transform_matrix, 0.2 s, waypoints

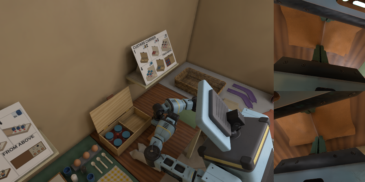R 573 -6 32, -7 -1 -100, -1 100 -1, 2. L 483 -11 32, 8 0 -100, 2 -100 0, 2. Base. Camera 132 733 1141, 51 -57 -65, -74 -67 0
right matrix: -0.998 -0.015 -0.067 0.573 -0.014 1.000 -0.008 -0.006 0.067 -0.007 -0.998 0.032; gripper: 0.002
left matrix: 0.997 0.021 0.077 0.483 0.021 -1.000 0.000 -0.011 0.077 0.002 -0.997 0.032; gripper: 0.002
base: 0.000 0.000 0.000

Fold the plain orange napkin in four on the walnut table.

right matrix: -0.998 -0.014 -0.067 0.573 -0.013 1.000 -0.008 -0.006 0.067 -0.008 -0.998 0.043; gripper: 0.006
left matrix: 0.997 0.020 0.075 0.483 0.021 -1.000 0.000 -0.011 0.075 0.002 -0.997 0.043; gripper: 0.000
